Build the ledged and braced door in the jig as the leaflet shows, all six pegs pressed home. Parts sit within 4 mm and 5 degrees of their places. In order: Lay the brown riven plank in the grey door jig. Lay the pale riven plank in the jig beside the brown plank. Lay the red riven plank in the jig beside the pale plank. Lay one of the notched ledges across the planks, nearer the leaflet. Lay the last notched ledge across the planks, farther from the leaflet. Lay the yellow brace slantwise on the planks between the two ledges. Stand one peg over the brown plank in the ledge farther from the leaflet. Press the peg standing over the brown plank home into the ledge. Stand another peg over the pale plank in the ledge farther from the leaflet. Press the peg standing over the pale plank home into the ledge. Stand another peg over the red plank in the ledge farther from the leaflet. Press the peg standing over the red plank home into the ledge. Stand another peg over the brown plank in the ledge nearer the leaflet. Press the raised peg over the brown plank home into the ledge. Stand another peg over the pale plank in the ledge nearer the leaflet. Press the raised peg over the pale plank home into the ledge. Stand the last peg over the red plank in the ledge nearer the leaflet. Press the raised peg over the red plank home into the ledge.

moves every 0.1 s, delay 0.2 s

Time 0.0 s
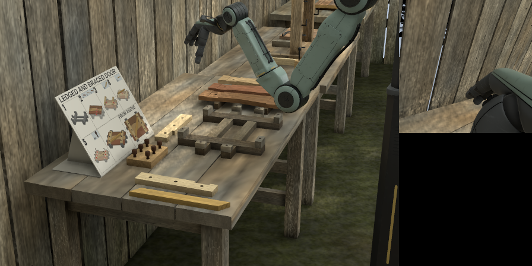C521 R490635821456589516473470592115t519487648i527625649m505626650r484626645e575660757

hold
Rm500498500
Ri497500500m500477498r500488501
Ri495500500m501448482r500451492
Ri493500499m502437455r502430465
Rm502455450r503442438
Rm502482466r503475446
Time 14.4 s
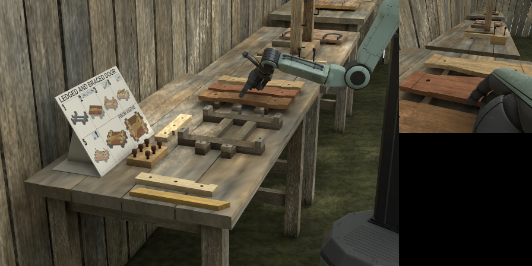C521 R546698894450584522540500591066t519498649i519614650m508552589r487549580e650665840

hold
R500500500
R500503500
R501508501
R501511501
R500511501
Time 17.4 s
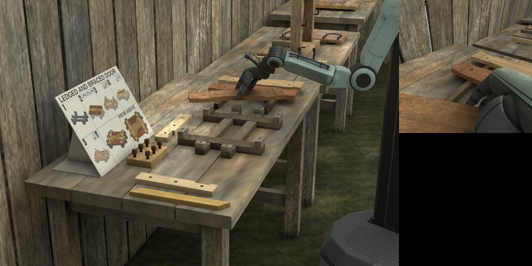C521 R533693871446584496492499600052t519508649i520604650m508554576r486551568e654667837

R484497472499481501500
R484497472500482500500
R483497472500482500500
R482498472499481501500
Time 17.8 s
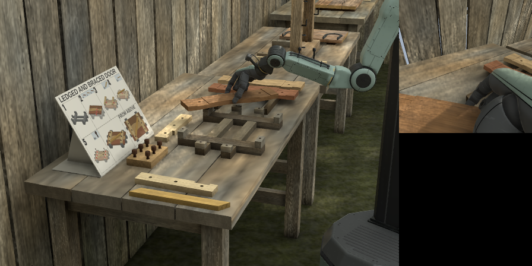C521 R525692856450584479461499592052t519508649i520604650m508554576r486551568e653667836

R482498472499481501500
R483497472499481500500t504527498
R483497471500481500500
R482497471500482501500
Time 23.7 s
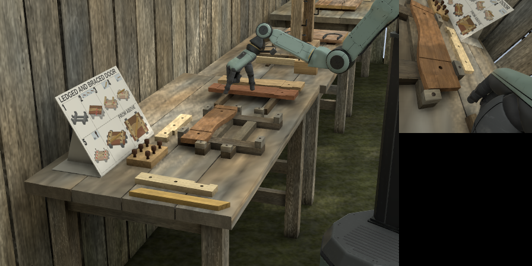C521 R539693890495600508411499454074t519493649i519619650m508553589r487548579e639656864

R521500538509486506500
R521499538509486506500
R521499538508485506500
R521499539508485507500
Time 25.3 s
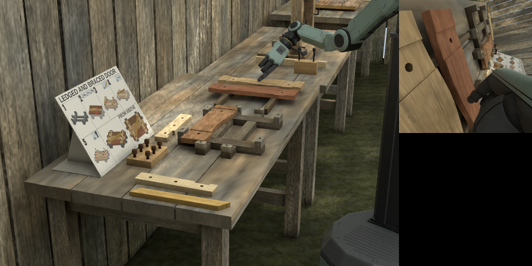C521 R569698952441578519470500405074t520493649i519619650m508553589r487548579e651642898

hold
R501505501
R501511501
R501511501
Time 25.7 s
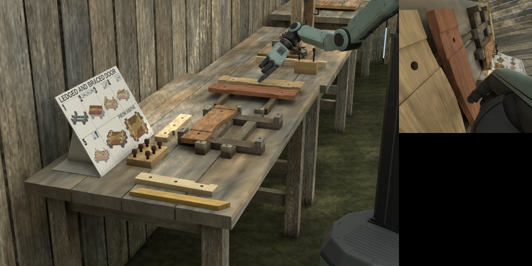C521 R569698952441578519469500405074t519493649i519619650m508553589r487548579e651642898

R501510501
R501508500
R500507500t500501500i500501500
R500505500t500505500i500497500
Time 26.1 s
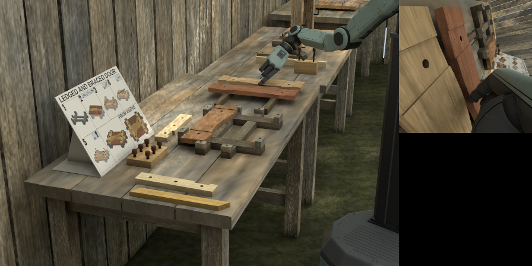C521 R570703953441578519469500405074t520493649i519619650m508553589r487548579e651641899

R500503500t500508500i500494500
Rt500510500i500492499
Rt500510500i501507498
Rt500507501i501500500m500500499r500500499
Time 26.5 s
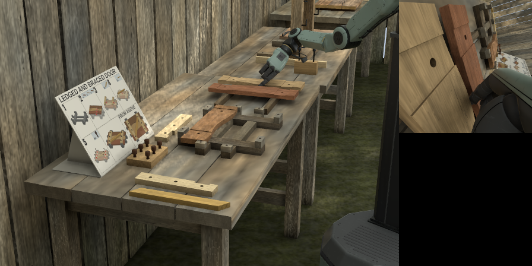C521 R569705953441578519469500405065t520499649i519613652m508553589r487548579e651641899

Rt501515502i501489503m500500496r500500497
Rt501522500i501475503r500500496
R500500499t501522500i501477503m500500496
Rt501524499m500500496r500500497
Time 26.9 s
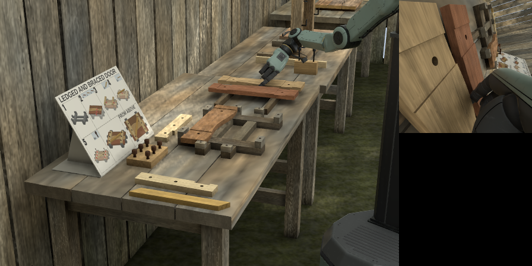C521 R570705953441578519469500405060t520504650i519614652m508553586r487548576e651641899

Ri501480502m500500496r500500497
Rm500500496r500500497
Rm500500496r500501497
hold
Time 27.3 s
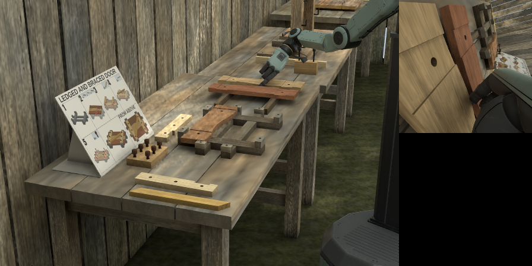C521 R570705953441578519469500405060t520504649i519613652m508553581r487549573e651641899

Rm500500497r500501497
hold
Rt500518500i501485502m500501498
Rt500506500i500495501m500500501r500500501
Rt500499500i500500501r500500502
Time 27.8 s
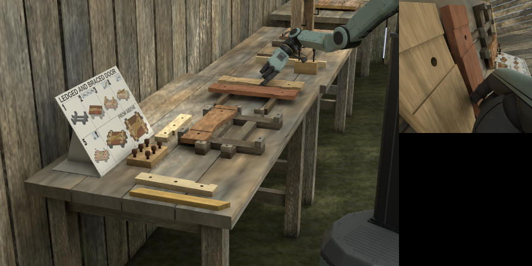C521 R570705953441578519469500405060t520504649i519613652m508553576r487550569e651641899

Ri501500500
Ri500499500
Rt500500501i501500500
Ri500502500
hold
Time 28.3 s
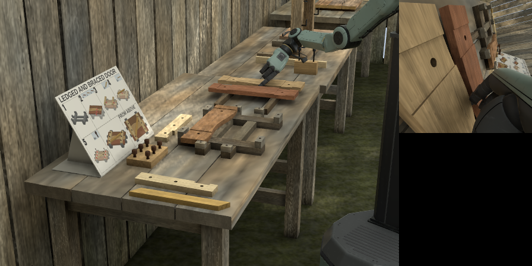C521 R569705952441578519469500405064t519500649i519614651m508553578r486550571e651641899

hold
Ri501501500
R500498499
R500492500t500501499i500499500
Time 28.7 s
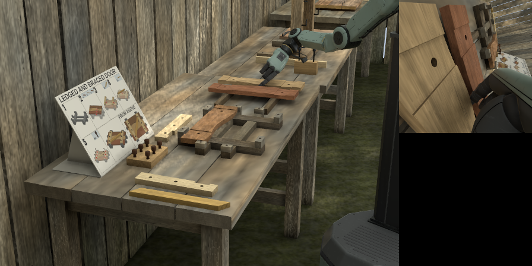C521 R570705953441578519469500405065t519501650i519616651m508553578r486550571e651641899

R500487500
R500485500i500499500
R500486500t500495500i500502500m500499505r500499503
R500491500t500492500i500503500m500500507r500499506
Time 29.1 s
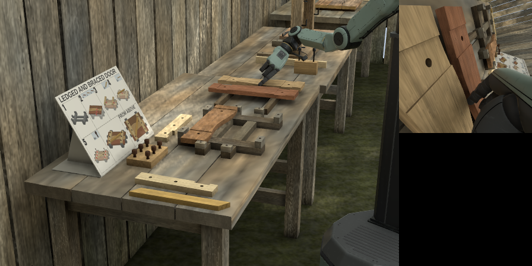C521 R570701953441578519469500405063t519502649i519615651m508553578r486550571e651642898

R500497500m500500507r500499506
Rt500496500m500500506r500500505
Ri500502499m500500504r500500503
R500500500m500500503
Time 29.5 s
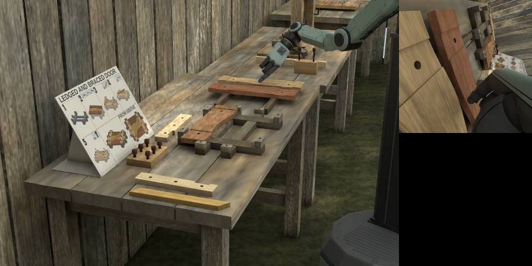C521 R570698952441578519469500405071t519494649i519617651m508552586r487548577e652642898

R500505499
R500510499
R500511499
R500509500
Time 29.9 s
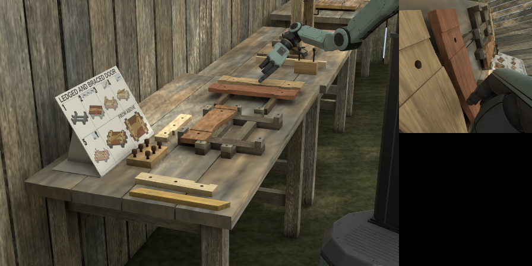C521 R570700952441578519469500405071t519493649i519614651m508552589r487549579e651642898

R500508500
R500507500i500506498r500500501
R500505500t500503500i500502499
R500503500t500506499i500507498
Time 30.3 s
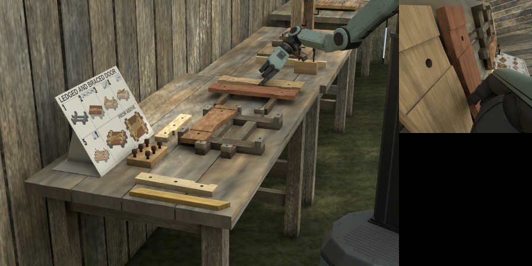C521 R569704952441578519469500405071t519493649i519614651m508552589r487549579e651641899

Rt500509499
Rt500509499
Rt500509500
Rt500507501i500494502m500500499r500500498
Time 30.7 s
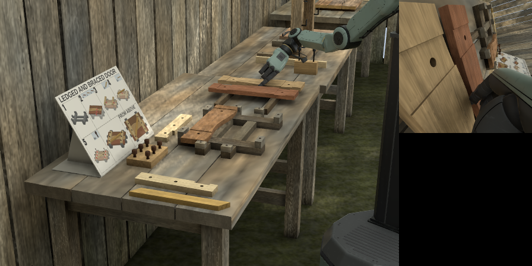C521 R569705952441578519469500405065t519502648i519618650m508552589r487549580e651641899

Rt501515501i501482503m500500496r500500496
Rt501523500i501473503
Rt501523500i501477503m500500496r500500496
Rt501526499i502477502m500500496r500500497
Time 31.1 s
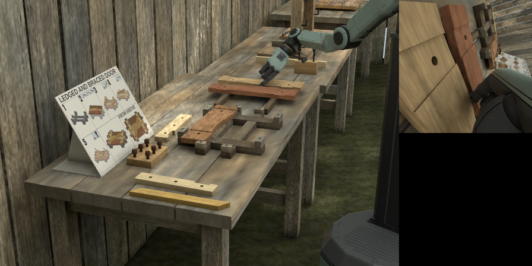C521 R569705952441578519469500405059t519505649i519614651m508552587r487549577e651641899

Rm500500496r500500497
Rm500500496r500501497
Rm500500496r500501497
hold
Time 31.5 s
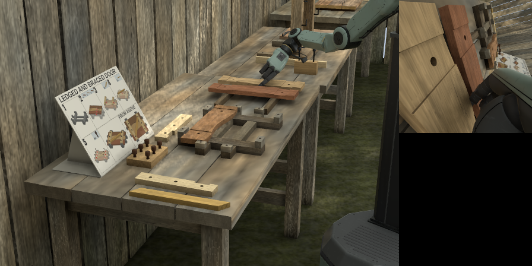C521 R569705952441578519469500405059t519504649i519612652m508552581r487549573e651641899

Rt501527499i501478501m500501497r500501497
R500499500
R500495500
R500488499m500501499r500501498
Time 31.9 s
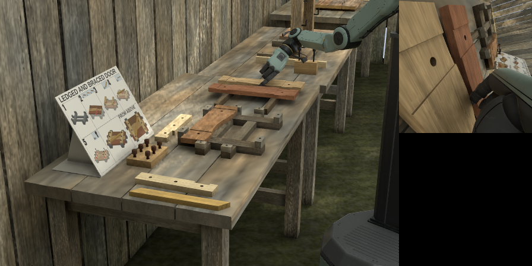C521 R569705952441579519469500405059t519505649i520611651m508553577r486550569e651641899

R499478497500501501500
R498473494500502501500
R496474486500504500500
R494478478499506500500
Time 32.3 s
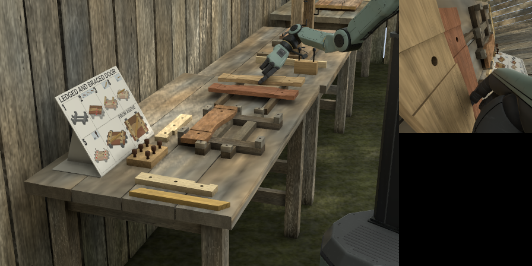C521 R569697951441578520468500405059t520505649i520612651m508554576r486551567e652644896

R491483471499509501500
R489490464499511501500
R488495458499512501500
R486498453500513501500
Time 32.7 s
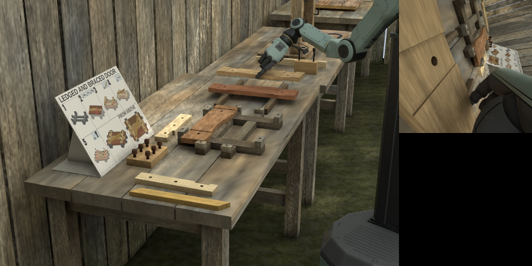C521 R565690939444579527455499411059t520505649i520612651m508554576r486551567e655655882

R485499451500514501500
R484499449499515502500
R484499449499515502500
R485499449499515502500
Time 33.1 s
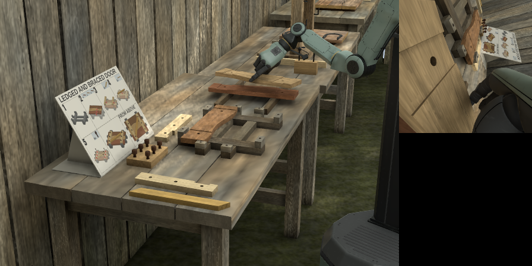C521 R559690918451578538436498423059t520505649i520612651m508554576r486551567e661665862

R485499450499515502500
R484500449499515501500
R484500449499515501500
R485499451500514502500
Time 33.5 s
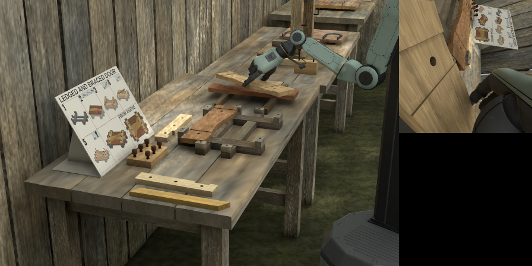C521 R553690895461578548420496440059t520505649i520612651m508554576r486551567e667670847

R485499452500514502500
R485499452499514502500
R484499452499514502500
R484500451499515501500
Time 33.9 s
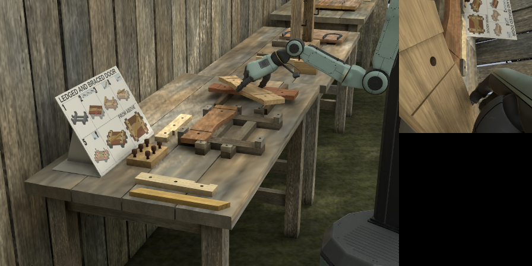C521 R546690874471578556408494460059t520505649i520612651m508554576r486551567e669671839

R484500450499515501500
R484499450500515501500
R484499451500515501500
R483499451500515502500
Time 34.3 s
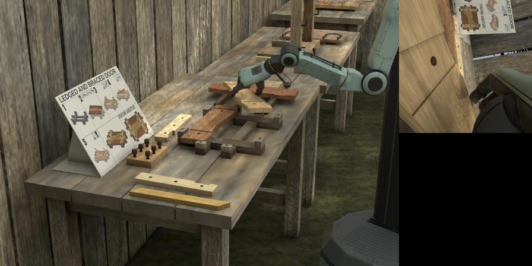C521 R540690852484578561402493483059t520505649i520612651m508554576r486551567e661669832

R483499451500515502500
R484499451499515501500
R484499451499515501500
R485499454500514501500
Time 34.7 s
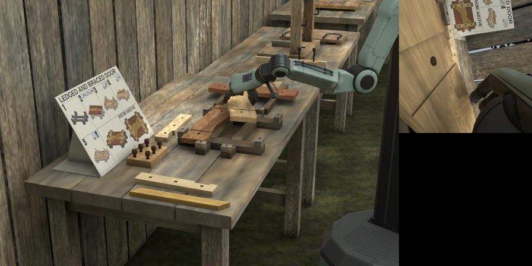C521 R533690830497578563401491506059t520505649i520612651m508554576r486551567e646663821

R486500458500512501500
R488503466500510501500
R490506472499509501500
R494509482499505500500
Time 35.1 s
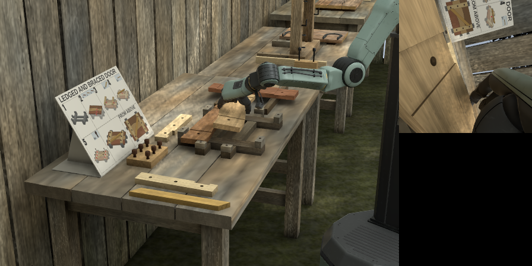C521 R527692810509577563405489528059t520505649i520612651m508554576r486551567e631651807

R498511492499502500500
R501508499
R500502500
hold
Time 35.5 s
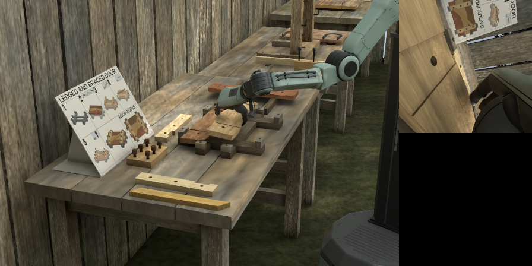C521 R526696806511577562406489531059t520505649i520612651m508554576r486551567e627646803

hold
R500497501500501499500
R500497503501502499500
R500501503501501499500
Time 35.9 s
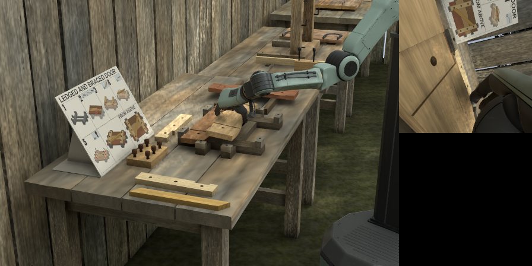C521 R526696806512578562406489532059t520505649i520612651m508554576r486551567e626646803

R501508501
R500510500
R500509500
R500508500
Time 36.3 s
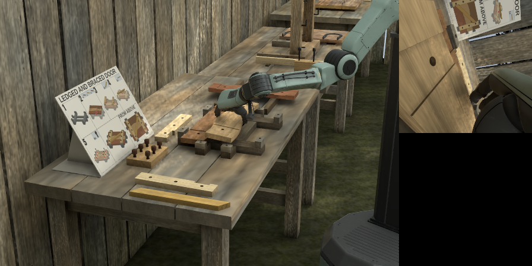C521 R526699807513577563406490532059t520505649i520612651m508554576r486551567e625645803

R501508500
R500505499
R500503499t501520500i501484502
Rt500507500i500495501
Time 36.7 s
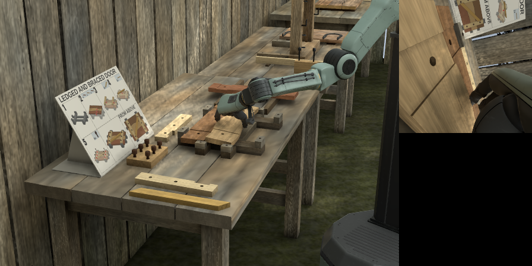C521 R526703807513577563406490532059t520505649i520612651m508554576r486551567e625644803

Rt500499500i501500500
Ri500499500
R500500500t500499500i500501500
Rt500498500i500503500
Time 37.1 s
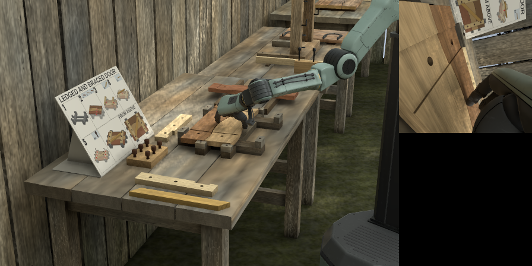C521 R526702807513577563406490532060t520504649i520611652m508554576r486551567e625644803

Rt500494500i500506499m500499503r500499503
Rt500494500i500505499
hold
Rt500495500i500503499m500499505r500499505
Rm500500507r500499506
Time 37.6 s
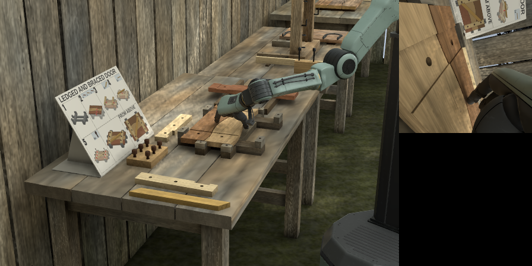C521 R526703807513577563406490532069t520498649i520619650m508553579r487550570e625644803

Rt500497500m500500507r500499507
R500499500i500502499m500500505r500499505
Ri500502499m500500504
Rr500500502
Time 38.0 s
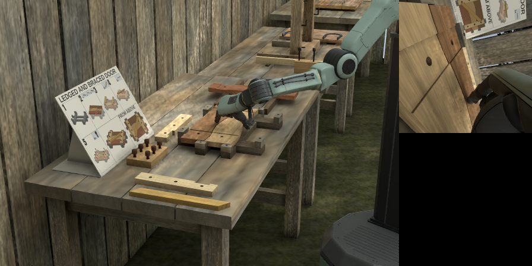C521 R526703807513577563406490532072t520493649i520617651m508553586r487549577e625644803

R499500501500500501500m500500501r500500501
R497500501501500502500
R496500502501500502500
R495500501501500502500
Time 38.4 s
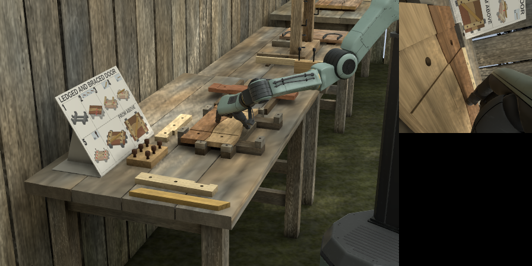C521 R526702807512577563406489532071t520493649i520614652m508553589r487549579e624644803

R495501502
R495500502
R495500502
R495500502t500501500
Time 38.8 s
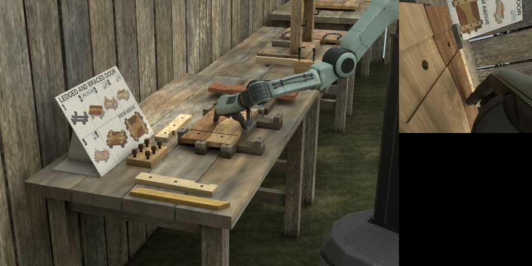C521 R524703808511576564406486532072t520493649i520614652m508553589r487549579e623643802

hold
R498499500
R501500499t500503500
R504500498
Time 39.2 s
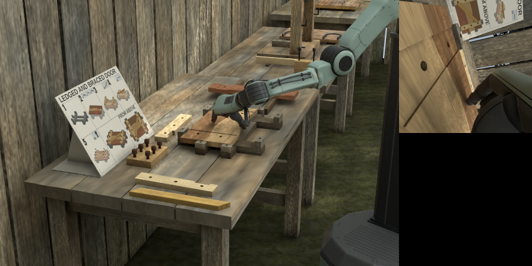C521 R522703809511576564406486532073t519491648i520614652m508553589r487549579e621641802

R504500498
hold
Rt500499500
hold
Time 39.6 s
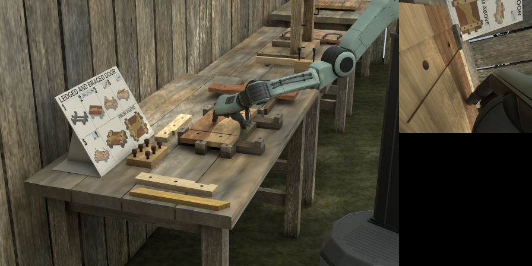C521 R523703808511576564406486532070t519494648i520614652m508553589r487549579e623642802

R501498501
R501491501499501500500
R501484504t500499500i500506498
R504481516495505501500
R508482530491510503500
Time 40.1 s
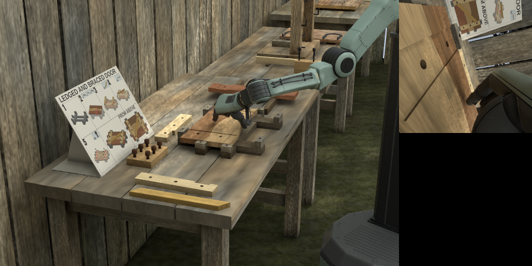C521 R523699809511577563407486533072t519493648i520614652m508553589r487549579e624644803

R510486540490513504500
R512491543489514504500
R512495543489514505500
R512497543489514506500
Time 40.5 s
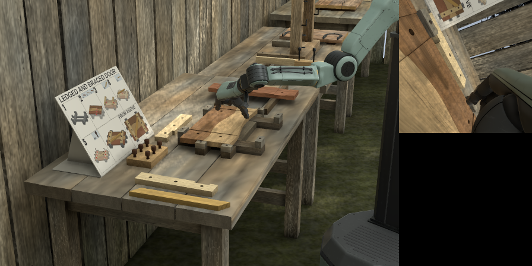C521 R527693822516585550413488549073t519492648i520614651m508553589r487549579e627650813

R512498542490514507500
R512498543491514507500
R513499543491514508500
R513499542491514508500
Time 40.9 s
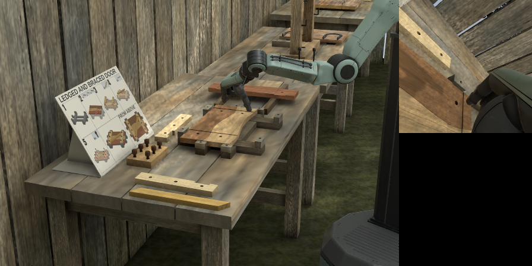C521 R532692840515594530427490568073t519492648i520614651m508553589r487549579e632656824

R513499541492514509500
R514499541493514509500
R514499541493514509500
R514499541494514510500
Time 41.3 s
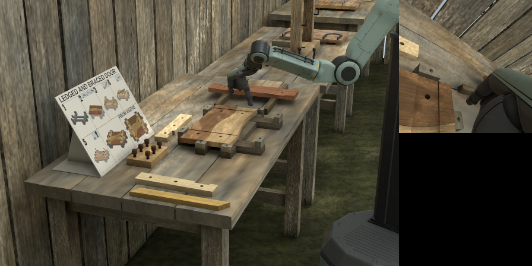C521 R538692861506599512447493585073t519492648i520614651m508553589r487549579e638660833

R514499540495514511500
R514499540495514511500
R514500540495514511500
R514500539496514512500
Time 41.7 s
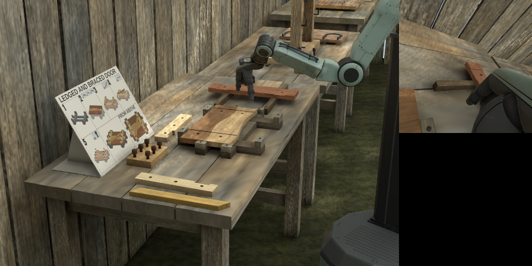C521 R543692876493600504465494594073t519492648i520614651m508553589r487549579e644663840

R515500538497514512500
R514500538498515512500
R514501538498515511500
R514501537499514512500
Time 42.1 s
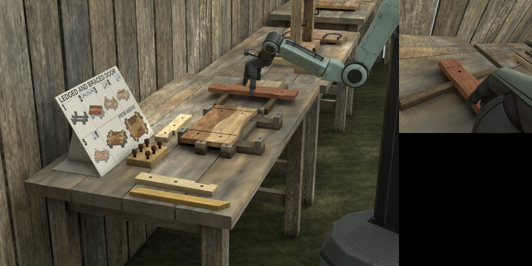C521 R548692894475597500488497599073t519492648i520614651m508553589r487549579e651665845

R514502537500514512500
R514504536501514512500
R513507534501514511500
R511510530501513510500
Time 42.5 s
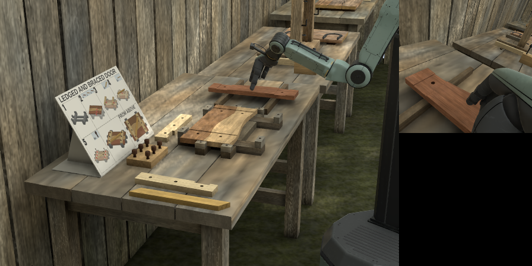C521 R554692911458591505510499599073t519492648i520614651m508553589r487549579e656667847

R508512521502509507500
R505514512502505504500
R502509505
hold
